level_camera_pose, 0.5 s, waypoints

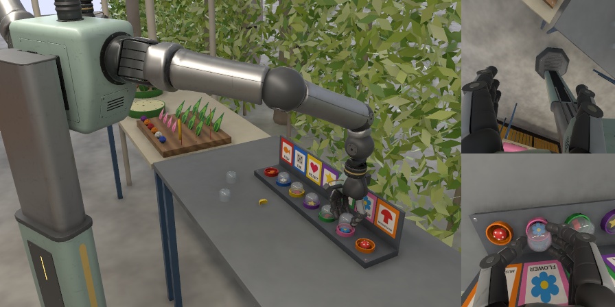R 329 706 1046, -3 100 4, -43 -4 90, 38, tips 0 -26 145, 23 21 146, 0 29 147, -23 22 146. L -495 320 1503, 0 100 -1, 83 -1 -56, 126, tips 0 76 145, 23 -74 147, 0 -74 147, -23 -74 147. Base. Camera 780, -1 43 90, 100 2 0
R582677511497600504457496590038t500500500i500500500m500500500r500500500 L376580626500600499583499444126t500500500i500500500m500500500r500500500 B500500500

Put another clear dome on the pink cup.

R582679511496600504457495590023t500507499m500491499
